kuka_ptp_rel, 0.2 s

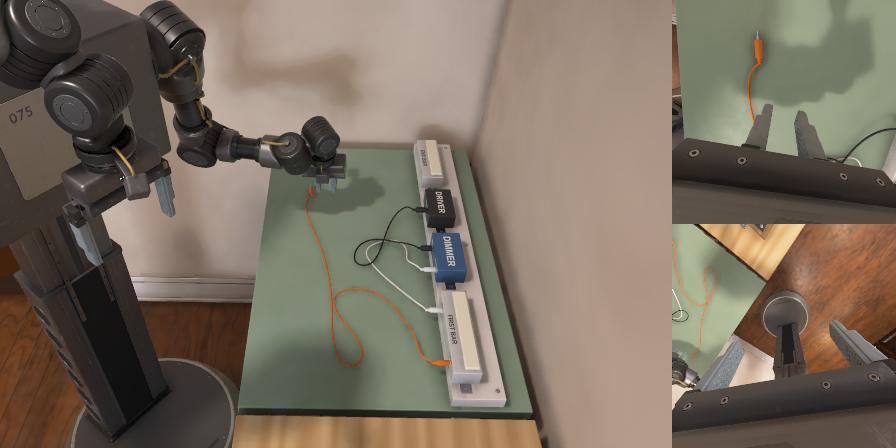R joints 154 6 -126 121 -34 42 -154, 379 -72 548, 0 0 -100, 0 -100 0, 110. L joints -22 14 32 112 43 -102 55, 181 585 94, -10 24 -97, 84 55 5, 30. Torso joints 937. Base. Camera 943 -348 1107, -44 57 -69, 78 63 2

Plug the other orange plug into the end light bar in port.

L: PTP_REL {A1 0.01, A2 -1.58, A3 6.26, A4 -3.86, A5 1.84, A6 0.66, A7 -2.51}
